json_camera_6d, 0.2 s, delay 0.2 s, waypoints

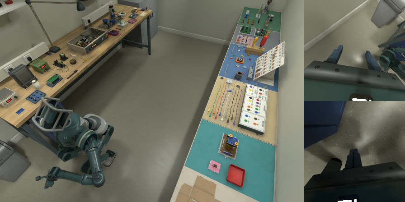R -1062 630 2073, 4 63 78, 98 -19 11, 1. L -790 614 1246, -59 58 56, -14 -76 64, 69. Base. Camera 2003, -3 -64 -77
{"right": {"position": [-1.062, 0.630, 2.073], "rotation": [-0.215, -0.753, 0.622, 0.976, -0.190, 0.108], "gripper": 0.001}, "left": {"position": [-0.790, 0.614, 1.246], "rotation": [-0.791, -0.300, -0.533, -0.142, -0.757, 0.638], "gripper": 0.069}, "base": [0.000, 0.000, 0.000]}

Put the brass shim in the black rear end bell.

{"right": {"position": [-1.047, 0.619, 2.058], "rotation": [-0.223, -0.751, 0.621, 0.974, -0.196, 0.113], "gripper": 0.000}, "left": {"position": [-0.790, 0.614, 1.246], "rotation": [-0.794, -0.294, -0.532, -0.145, -0.758, 0.636], "gripper": 0.068}, "base": [0.000, 0.000, 0.000]}
